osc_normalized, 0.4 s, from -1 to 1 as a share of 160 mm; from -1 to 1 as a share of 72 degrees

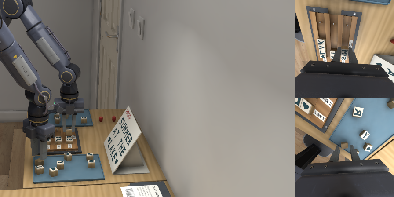R 400 -97 49, 0 1 -100, 79 -61 0, 33. L 480 107 57, 0 0 -100, 98 18 0, 23. Base. Camera 644 -1494 796, 8 93 -35, 100 -6 8

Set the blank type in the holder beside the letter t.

[-0.002, 0.000, -0.081, 0.000, 0.000, 0.000, 0.40, 0.004, -0.018, -0.121, 0.000, -0.003, -0.004, 1.00, 0.000, 0.000, 0.000]
